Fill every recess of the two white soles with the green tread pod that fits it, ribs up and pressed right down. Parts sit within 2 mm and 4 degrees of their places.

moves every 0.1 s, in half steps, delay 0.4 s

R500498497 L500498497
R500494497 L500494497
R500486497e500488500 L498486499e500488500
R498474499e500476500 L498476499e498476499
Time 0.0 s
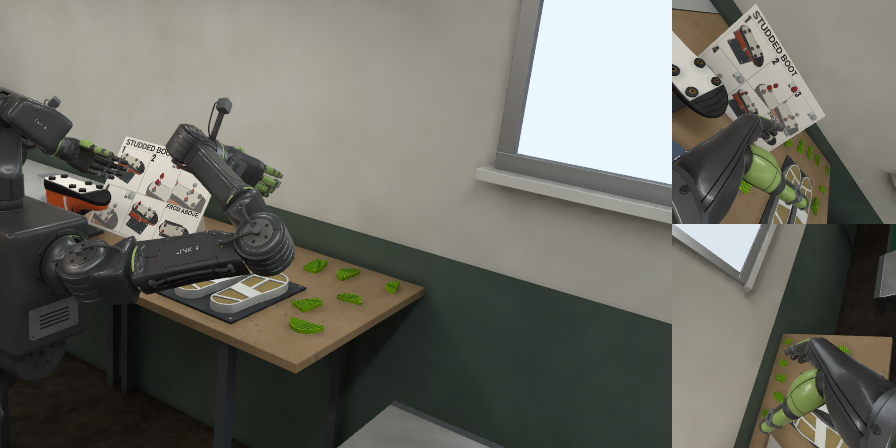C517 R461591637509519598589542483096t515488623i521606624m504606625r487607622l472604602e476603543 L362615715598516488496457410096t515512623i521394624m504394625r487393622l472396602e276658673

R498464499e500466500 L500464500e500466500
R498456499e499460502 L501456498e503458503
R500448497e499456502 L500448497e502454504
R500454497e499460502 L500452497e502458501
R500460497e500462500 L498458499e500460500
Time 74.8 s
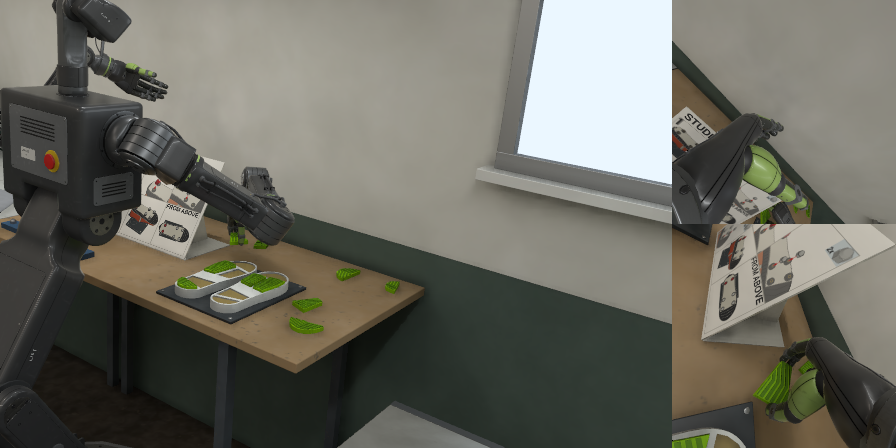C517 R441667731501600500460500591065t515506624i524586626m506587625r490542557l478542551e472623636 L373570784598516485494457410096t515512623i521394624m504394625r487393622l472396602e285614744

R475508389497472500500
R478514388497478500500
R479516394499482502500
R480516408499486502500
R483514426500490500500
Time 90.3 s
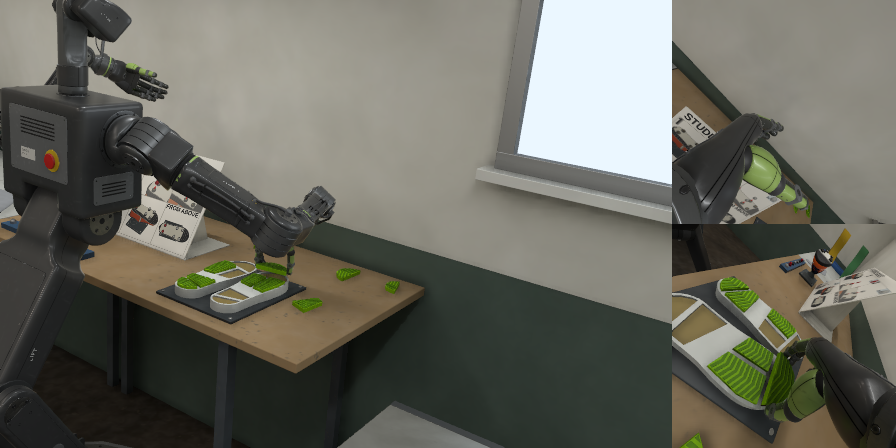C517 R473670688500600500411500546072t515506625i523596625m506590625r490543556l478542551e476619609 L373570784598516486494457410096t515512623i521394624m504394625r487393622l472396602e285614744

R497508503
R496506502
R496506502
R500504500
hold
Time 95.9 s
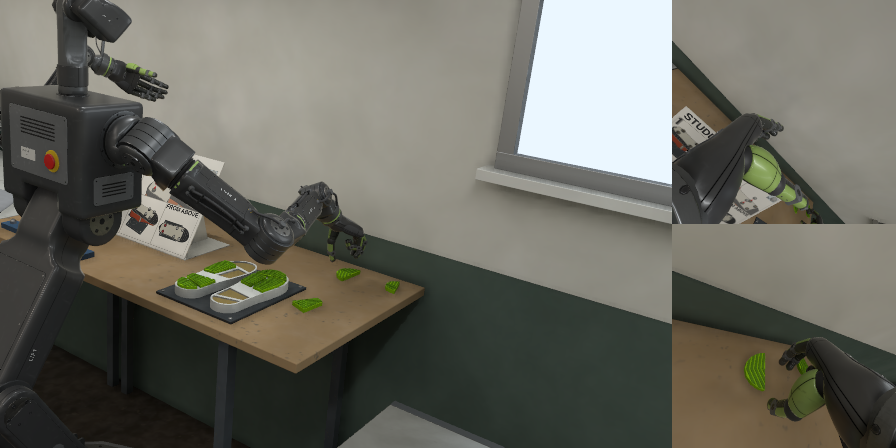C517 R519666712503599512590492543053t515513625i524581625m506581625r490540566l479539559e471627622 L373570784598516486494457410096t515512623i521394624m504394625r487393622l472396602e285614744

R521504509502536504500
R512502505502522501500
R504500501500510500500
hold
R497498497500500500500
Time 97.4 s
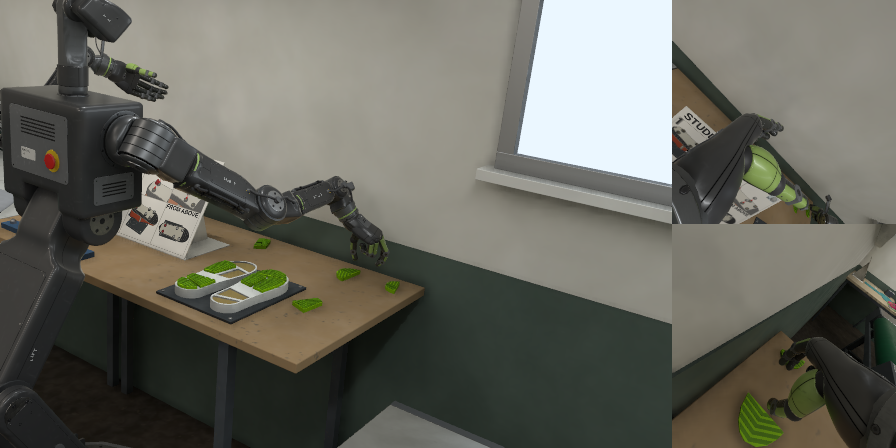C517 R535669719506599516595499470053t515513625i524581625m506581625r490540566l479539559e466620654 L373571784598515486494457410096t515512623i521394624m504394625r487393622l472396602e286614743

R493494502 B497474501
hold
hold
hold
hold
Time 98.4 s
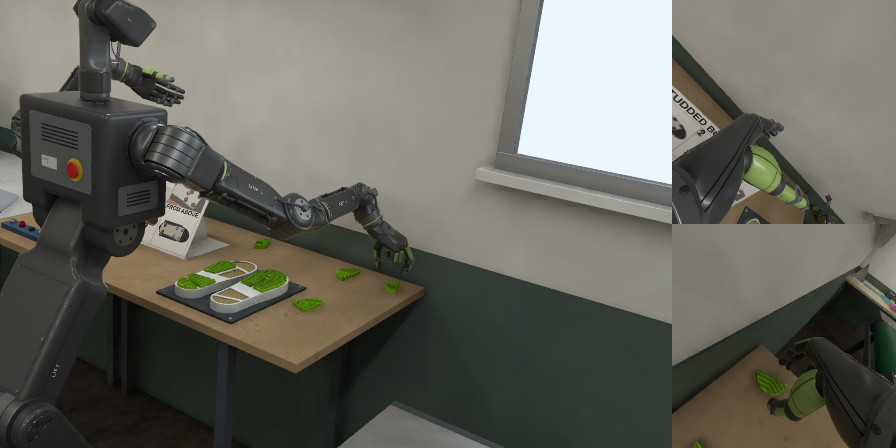C517 R551669706506599516596499471053t515513625i524581625m506581625r490540566l479539559e482620640 L388571770598515486494457410096t515512623i521394624m504394625r487393622l472396602e302614728

hold
R500502497
R501506496
hold
hold
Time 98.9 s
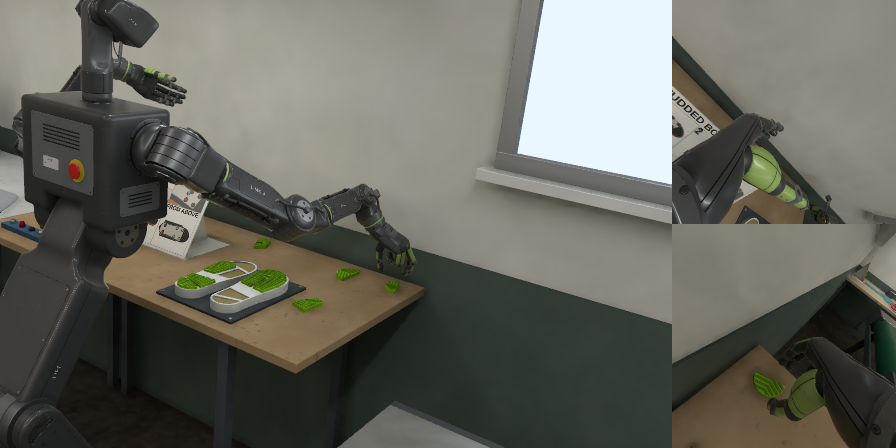C517 R552670705505599516596500471053t515513625i524581625m506581625r490540566l479539559e483620640 L390570769598516486494457410096t515512623i521394624m504394625r487393622l472396602e302614728

hold
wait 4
R499496494
hold
R500498497
hold
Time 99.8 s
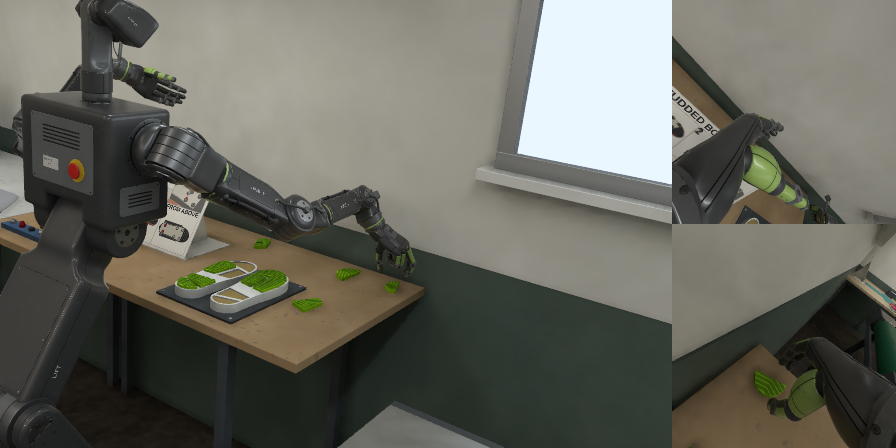C517 R552671705505599516596500471053t515513625i524581625m506581625r490540566l479539559e482620640 L390570769598516486494457410096t515512623i521394624m504394625r487393622l472396602e302614728

R500508500
R499526502
R497540503500502500500
R499544502
R498538499
R498526496
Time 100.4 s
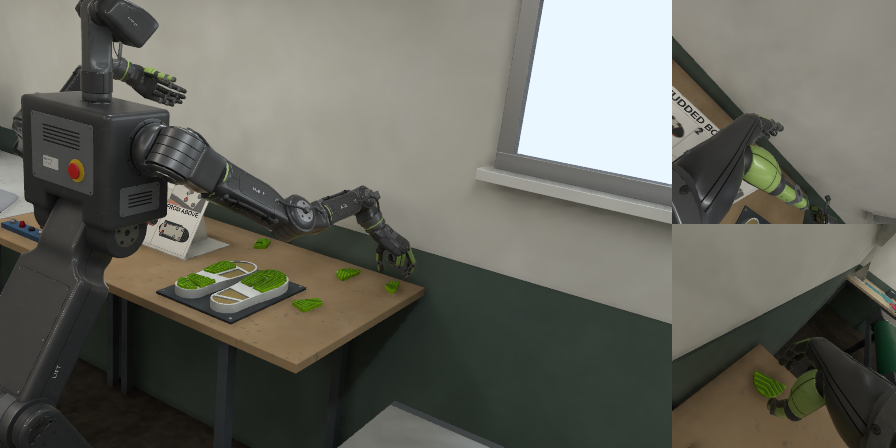C517 R552672705505599516596500471053t515513625i524581625m506581625r490540566l479539559e482620640 L390570769598516486494457410096t515512623i521394624m504394625r487393622l472396602e302614728

R498512496
hold
R498506496502500501500m500501501
R498506496
Rm500501502
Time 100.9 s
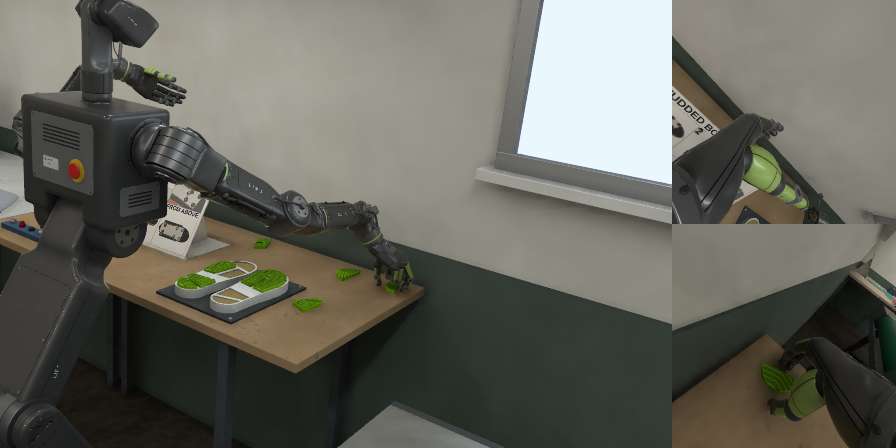C517 R552682706505599516595500470052t515513625i524581625m506580624r490540566l479539559e480619645 L389570769598516486494457410096t515512623i521394624m504394625r487393622l472396602e302614728

hold
R497504497t500512500i500488500m500490501
R496500499m500489501
R494498501t500511500i500488500m500488500
Rt500504500i500495500m500495500
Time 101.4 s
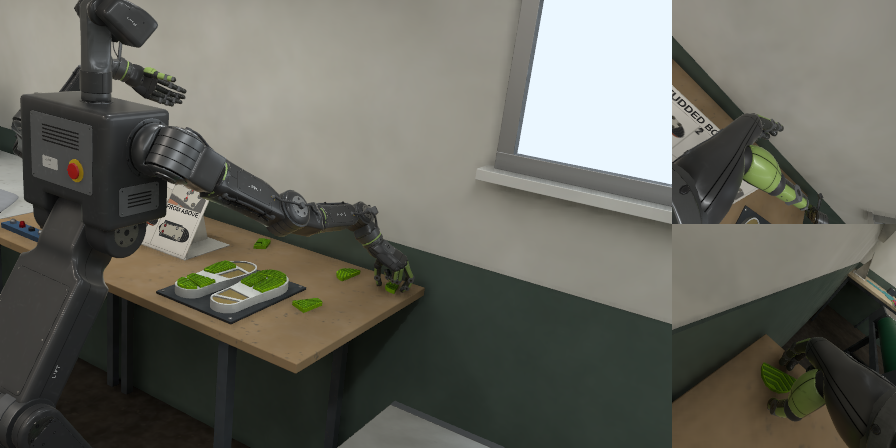C517 R553682706506598516595499470052t515513625i524581625m506580624r490540566l479539559e479619645 L389570769598516486494457410096t515512623i521394624m504394625r487393622l472396602e302614728

Rt500499500i499500500m500495500
R498498496t501506498i499498499m500498499
R498486496t501513497i499495499m500495498r500500497l500501498
R498466496t501518495i499492498m500493497l501500497
R500448497r500500497l501501497
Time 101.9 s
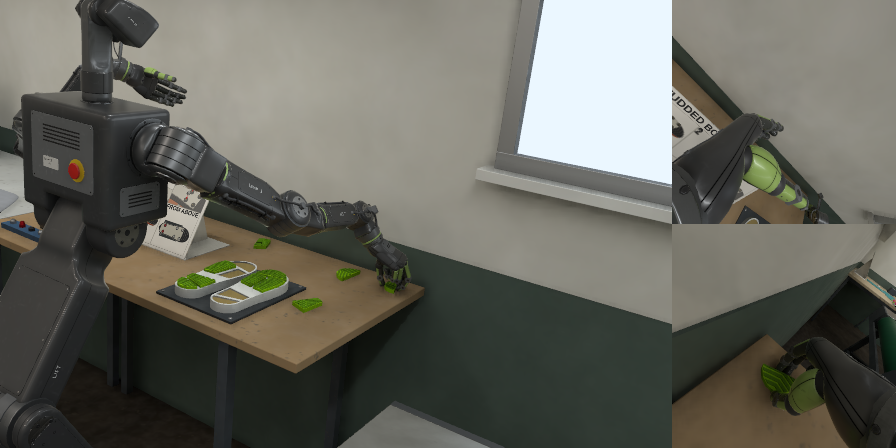C517 R552682706506599516595499470030t515524625i524568626m506570625r490540566l479539559e479620645 L390570769598516486494457410096t515512623i521394624m504394625r487393622l472396602e302614728

R499440494t501516496i499490498m499492498r500500497l501501498
R498450496r500500497l501500498
R500476497r500500497l500500498
hold
Rm500492497r500501497l500500498
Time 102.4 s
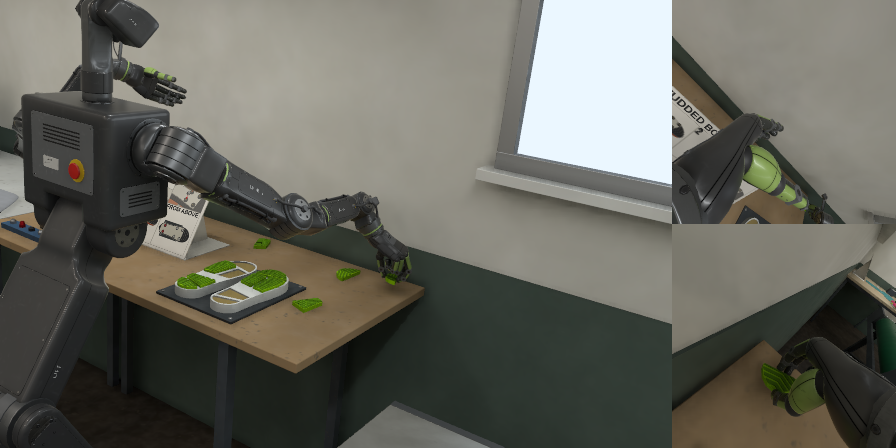C517 R552674706505598517595500470027t515526624i523568625m507569625r490540563l479540556e481620642 L390570769598516486494457410096t515512623i521394624m504394625r487393622l472396602e302614728

hold
R487494497500496500500l500501498
R466492498498488499500r499501498
R440490497497478497500
R416488498496468499500e498544446
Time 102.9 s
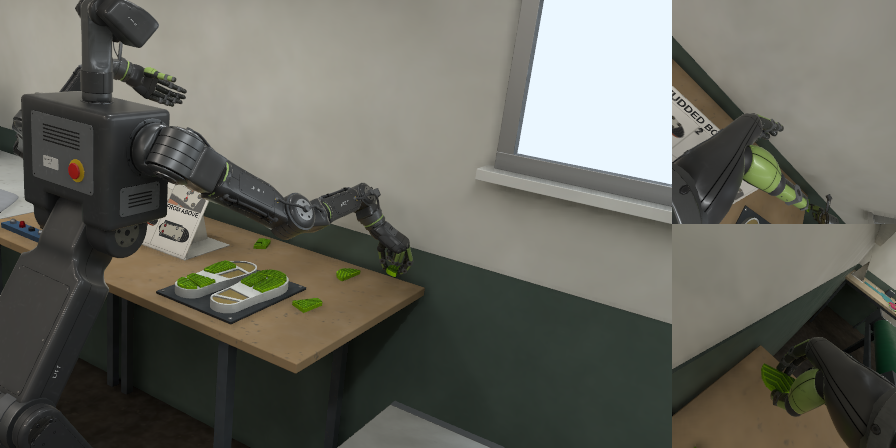C517 R552669706505599516595500470027t515526624i523568626m506568625r491540558l479540553e482620641 L390571769598516486494457410096t515512623i521394624m504394625r487393622l472396602e302614728

R399486500496462499500r500502499l500501499e498538446
R386486499494458498500e494534451
R382486501494458498500e492530457
R379488501494456501500e492524465
R381488500494454501500
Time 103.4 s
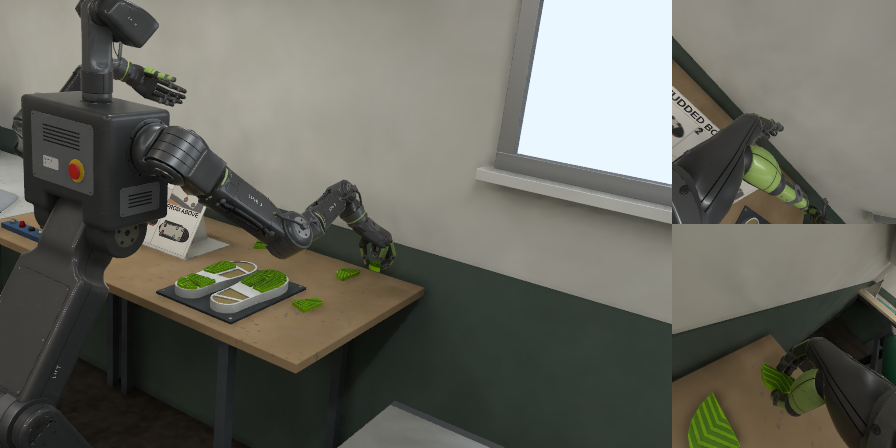C517 R536667706503599515599498489027t515525624i523568626m506568625r490542556l478541552e482628632 L390570769598516486494457410096t515512623i521394624m504394625r487393622l472396602e302614728

R382488501494456501500
R379490501496456502500
R379490501496454502500
R379492501497454500500e491510498
R379494501499456502500e489508504
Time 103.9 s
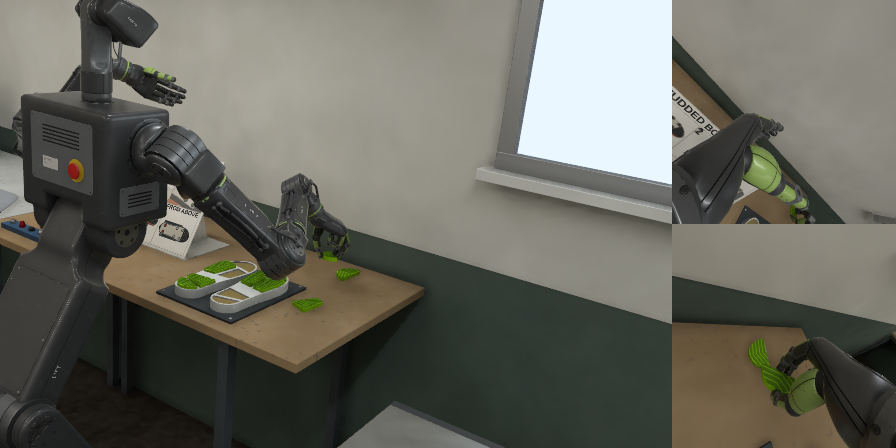C517 R504664707500599510595497531027t515525624i523568626m506568625r490543556l478542551e480636620 L389570769598516486494457410096t515512623i521394624m504394625r487393622l472396602e302614728

R381496500497456503500
R379496501497454503500
R379498501497454503500
R382500501499456504500
R381500500499456504500
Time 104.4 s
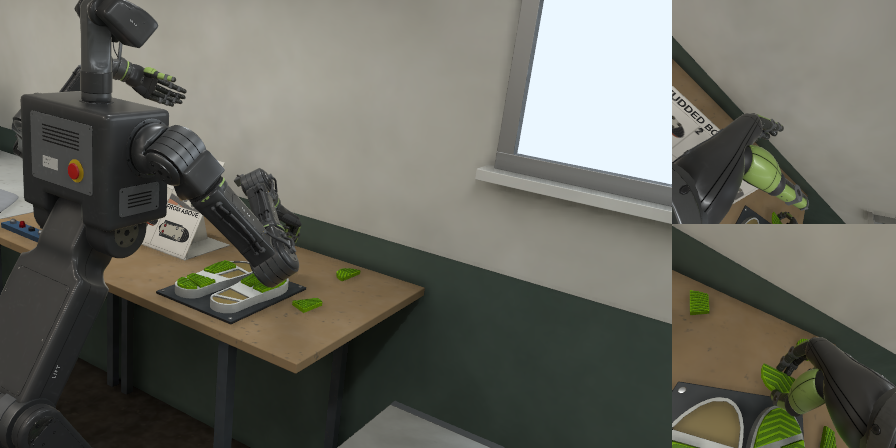C517 R470662708496600506574499567027t515525624i523568626m506568625r490543556l478542551e476640618 L389570769598516486494457410096t515512623i521394624m504394625r487393622l472396602e302614729

R381500500499456504500e476506532
R381502500499456504500
R382504501501456506500
R382504501501456506500
R383506500501456506500
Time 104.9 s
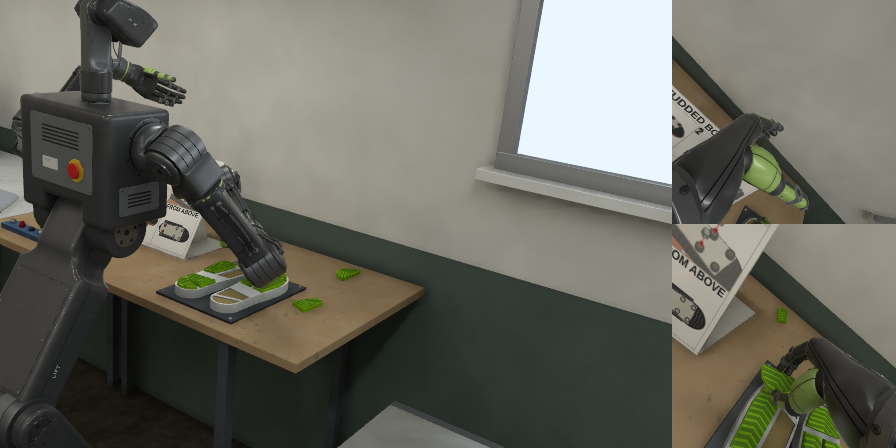C517 R436663708492600502539502592027t515525624i523568626m506568625r490543556l478542551e469643624 L389571769598516486494457410096t515512623i521394624m504394625r487393622l472396602e302614728

R381506500502456507500
R381506500502456507500
R392506499503460505500
R410504498503468505500
R436502499502476504500
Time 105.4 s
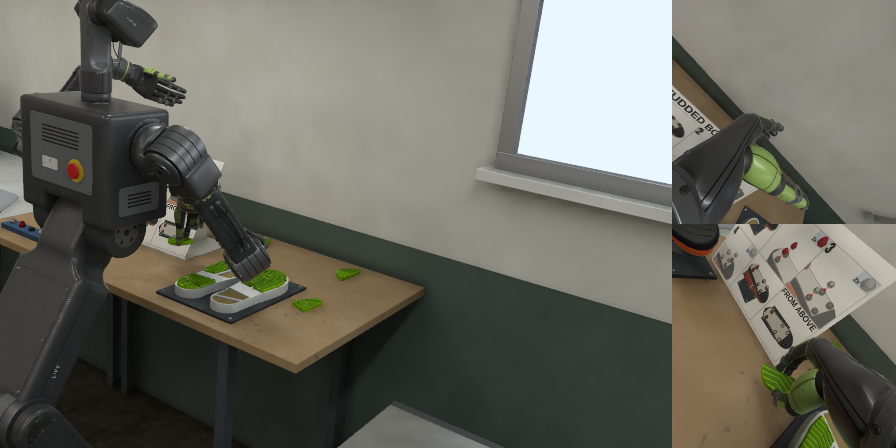C517 R403664709488599497497503600027t515525624i523568626m506568625r490543556l478542551e460645634 L389571769598516486494457410096t515512623i521394624m504394625r487393622l472396602e303614729

R460502498502484504500
R478500498502492504500e494494511
hold
R500498497500500500500
hold
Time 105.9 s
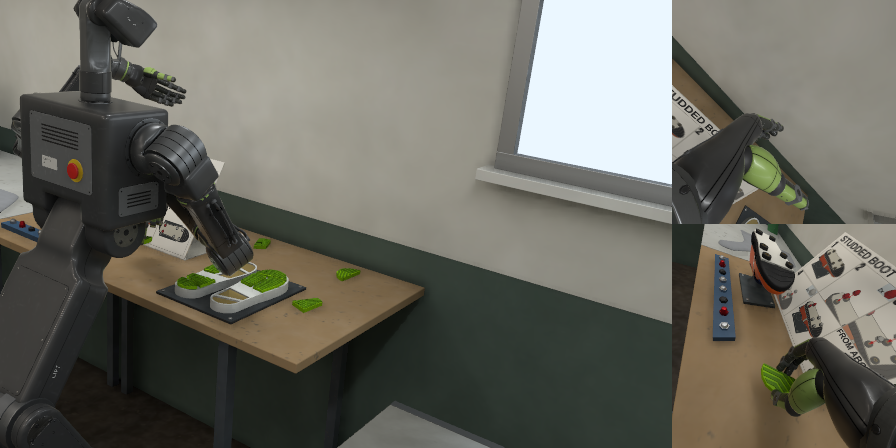C517 R378666710485599494466500594027t515525624i523568626m506568625r490543556l478542551e449645642 L389571769598516486494457410096t515512623i521394624m504394625r487393622l472396602e303614729

hold
B499498496
B497493483
B493486467
B489480452
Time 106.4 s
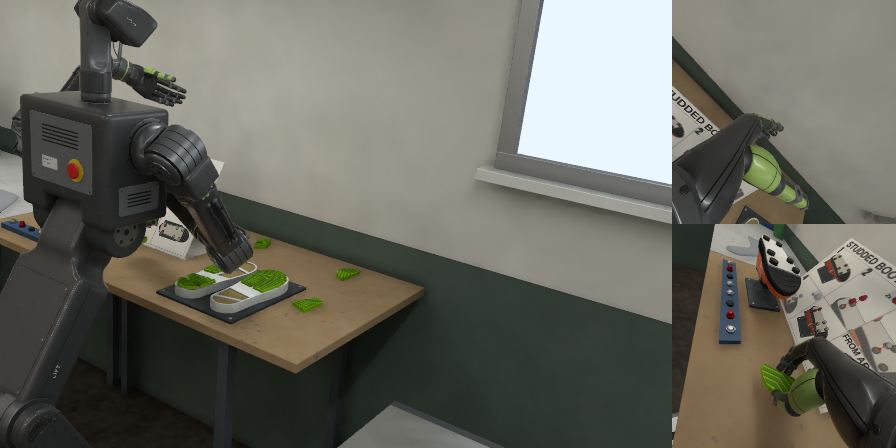C517 R376666710484599494464500593027t515525624i523568626m506568625r490543556l478542551e448645644 L389571769598516486494457410096t515512623i521394624m504394625r487393622l472396602e303614729

Rt500516496 B486475441
R502496494 B485473436
B485473436
B487476442
B489480451
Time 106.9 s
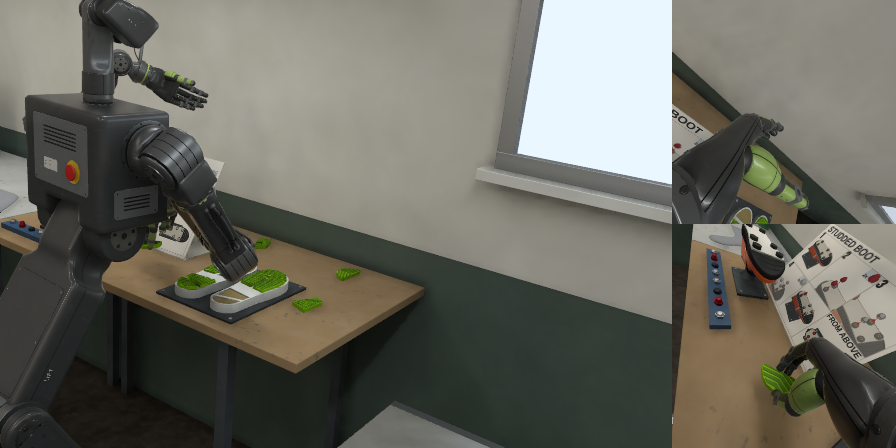C517 R390667702484599496475500597027t515525624i523568626m506568625r490543556l478542551e453645631 L410571760595516475484457411096t515512623i521394624m504394625r487393622l472396602e316613729

B492486466
B496493483
B499496490
B500491482
B498483465
